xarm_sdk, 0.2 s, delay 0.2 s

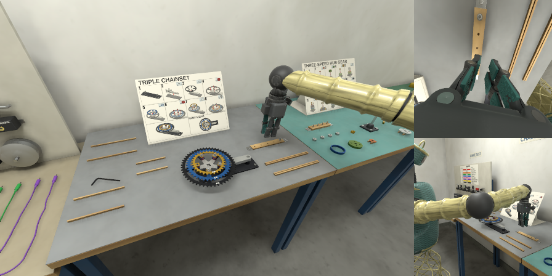R 802 -227 943, 0 0 -100, -97 -23 0, 20. Base. Camera 137 4 1384, 81 5 -59, 6 -100 0
arm.set_servo_cartesian([802.4, -227.3, 943.2, 179.7, 0.0, -76.8])
arm.set_gripper_position(153)
base.move(0.0, 0.0, 0.0)

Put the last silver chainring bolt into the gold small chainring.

arm.set_servo_cartesian([833.5, -276.8, 929.7, 179.9, -0.1, -41.7])
